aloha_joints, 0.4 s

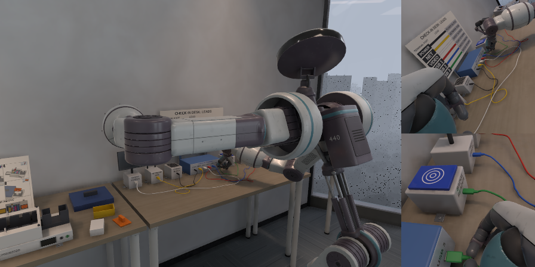R joints 61 18 -32 80 4 -89 134, 905 -209 828, 59 29 -76, -4 -92 -39, 0, tips 23 47 134, 27 71 135, 9 55 83. L joints 91 93 -70 107 -57 52 130, 595 492 1086, 14 -10 -98, -60 78 -17, 9, tips 24 -38 133, 26 -80 135, 9 -54 93. Torso joints 482. Base. Camera -509 935 1425, 81 -56 -18, -57 -82 0
[1.593, 1.620, -1.214, 1.863, -1.001, 0.912, 2.261, 0.08, 0.024, -0.038, 0.133, 0.026, -0.080, 0.135, 0.009, -0.054, 0.093, 1.062, 0.316, -0.557, 1.397, 0.077, -1.547, 2.339, 0.00, 0.023, 0.047, 0.134, 0.027, 0.071, 0.135, 0.009, 0.055, 0.083, 0.482, 0.000, 0.000, 0.000]

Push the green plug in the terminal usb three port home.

[1.592, 1.620, -1.214, 1.863, -1.000, 0.912, 2.260, 0.08, 0.024, -0.037, 0.133, 0.026, -0.080, 0.135, 0.009, -0.054, 0.093, 1.064, 0.315, -0.557, 1.399, 0.076, -1.551, 2.338, 0.00, 0.025, 0.057, 0.129, 0.029, 0.062, 0.131, 0.009, 0.056, 0.080, 0.482, 0.000, 0.000, 0.000]
